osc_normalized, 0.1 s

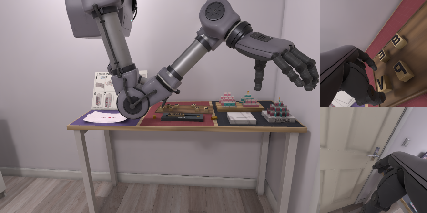R 464 -353 354, 32 -3 -95, 60 -76 23, 96, tips 15 -12 123, 26 105 124, 5 106 125, -16 106 122, -40 102 103. L 199 569 50, -32 13 -94, -12 -99 -9, 33, tips 15 -13 125, 23 -79 126, 5 -43 74, -11 -40 66, -27 -38 59. Base. Camera 178 -827 462, 0 96 -29, 100 -2 -6

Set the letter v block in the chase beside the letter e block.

[0.000, 0.000, 0.000, 0.000, 0.000, 0.000, -1.00, 0.000, 0.000, 0.000, 0.000, 0.000, 0.000, 0.000, 0.000, 0.000, 0.000, 0.000, 0.000, 0.000, 0.000, 0.000, -0.005, 0.001, -0.026, 0.000, 0.000, 0.000, 0.58, 0.000, -0.008, 0.000, -0.002, 0.019, 0.000, 0.000, 0.000, 0.000, 0.000, 0.000, 0.000, 0.000, 0.000, 0.000, 0.000, 0.000, 0.000]
